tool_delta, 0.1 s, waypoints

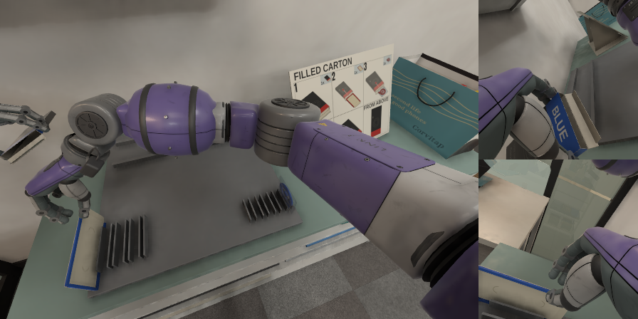R -329 359 166, -9 97 -24, -97 -14 -20, 14, tips 15 32 125, 24 61 125, 6 61 125, -10 40 66. L -489 299 313, 26 94 22, -73 34 -59, 84, tips 15 1 125, 23 -98 125, 6 -98 126, -10 -44 56. Base. Head -19 49. Camera 489, 0 76 65, 100 0 0

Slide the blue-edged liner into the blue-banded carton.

R499504502503500501499t500500499i500500501m500500500r500499499 L499500499500500500486t500492501i500503501m500503499r500501500 B500501500 E500497
